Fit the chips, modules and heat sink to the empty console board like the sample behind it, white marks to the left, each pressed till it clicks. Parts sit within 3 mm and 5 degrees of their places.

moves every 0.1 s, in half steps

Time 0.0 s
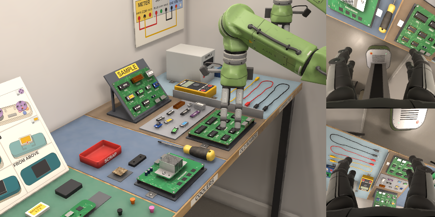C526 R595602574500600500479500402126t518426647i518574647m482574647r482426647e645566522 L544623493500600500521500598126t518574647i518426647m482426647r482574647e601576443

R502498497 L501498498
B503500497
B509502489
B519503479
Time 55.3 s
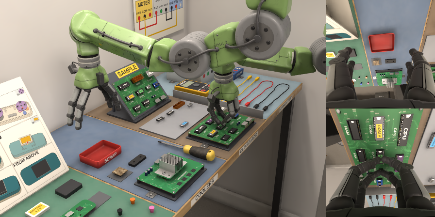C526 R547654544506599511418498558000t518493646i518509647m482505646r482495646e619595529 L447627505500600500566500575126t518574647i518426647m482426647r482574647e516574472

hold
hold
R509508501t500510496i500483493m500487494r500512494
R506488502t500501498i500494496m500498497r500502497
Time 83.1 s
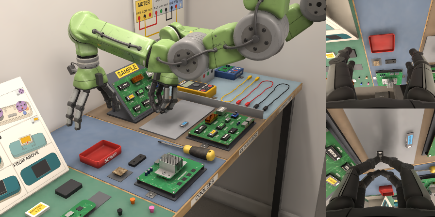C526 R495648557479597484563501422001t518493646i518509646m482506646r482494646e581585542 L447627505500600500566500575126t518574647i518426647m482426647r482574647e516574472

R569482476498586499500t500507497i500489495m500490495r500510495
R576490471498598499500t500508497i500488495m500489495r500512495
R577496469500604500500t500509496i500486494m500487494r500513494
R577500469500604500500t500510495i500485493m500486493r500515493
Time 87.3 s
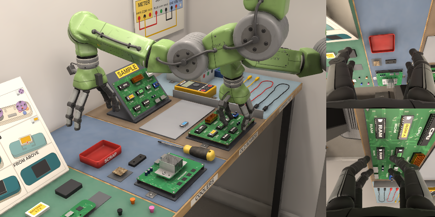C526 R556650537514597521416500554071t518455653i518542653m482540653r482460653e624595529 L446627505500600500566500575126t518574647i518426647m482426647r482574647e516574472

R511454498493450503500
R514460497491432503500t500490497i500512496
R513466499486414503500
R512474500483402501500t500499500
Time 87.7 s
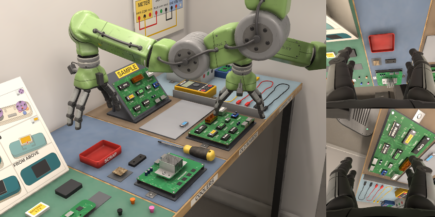C526 R558641536502598518401500511126t518426647i518574647m482573647r482427647e632593530 L447627505500600500566500575126t518574647i518426647m482426647r482574647e516574472

R512480500483398496500
R512484500484400495500r500499500
R512488500487406494500
R510492499490418493500
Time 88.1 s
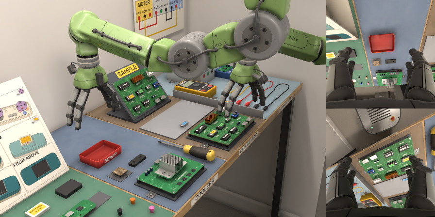C526 R559638536497600506414500449126t518426647i518574647m482574647r482426647e637590528 L447627505500600500566500575126t518574647i518426647m482426647r482574647e516574472

R507496500493440493500
R506498499496460495500
R503500499498478496500
R503500499498490499500
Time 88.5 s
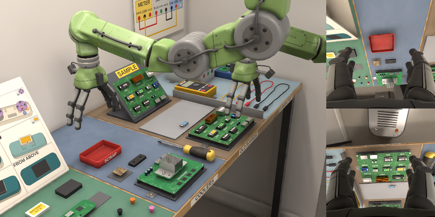C526 R561637536500600500442500419126t518426647i518574647m482574647r482426647e636589527 L447627505500600500566500575126t518574647i518426647m482426647r482574647e516574472

R502498501500496500500
R503500499
hold
hold
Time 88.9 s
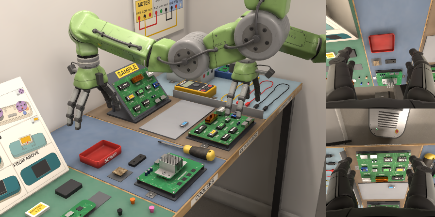C526 R561637536500600500443500418126t518426647i518574647m482574647r482426647e636589527 L447627505500600500566500575126t518574647i518426647m482426647r482574647e516574472

hold
hold
hold
hold
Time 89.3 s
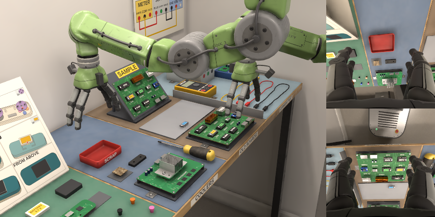C526 R561637536500600500443500418126t518426647i518574647m482574647r482426647e636589527 L447627505500600500566500575126t518574647i518426647m482426647r482574647e516574472

hold
hold
hold
hold
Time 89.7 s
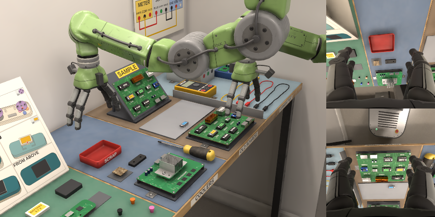C526 R561637536500600500443500418126t518426647i518574647m482574647r482426647e636589527 L447627505500600500566500575126t518574647i518426647m482426647r482574647e516574472

done
